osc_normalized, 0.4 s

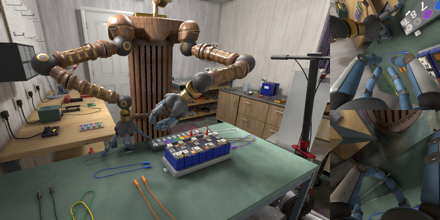R 377 -285 1, 0 0 -100, 95 32 0, 9, tips 0 -13 163, 144 0 160, 0 15 163, -143 0 161. L 561 -162 222, -35 -62 -71, -37 78 -50, 30, tips 0 25 179, 25 0 179, 0 -25 179, -25 0 179. Base. Camera 1236 -364 529, -89 32 -33, 34 94 1

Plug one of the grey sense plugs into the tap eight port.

[0.004, 0.002, 0.003, 0.000, 0.000, 0.000, 1.00, 0.000, 0.056, -0.041, -0.079, 0.000, 0.063, 0.000, -0.089, -0.063, 0.084, -0.001, 0.069, 0.000, 0.000, 0.000, 0.000, 0.000, 0.000, 0.69, 0.000, 0.000, 0.000, 0.000, 0.000, 0.000, 0.000, 0.000, 0.000, 0.000, 0.000, 0.000, 0.000, 0.000, 0.000]
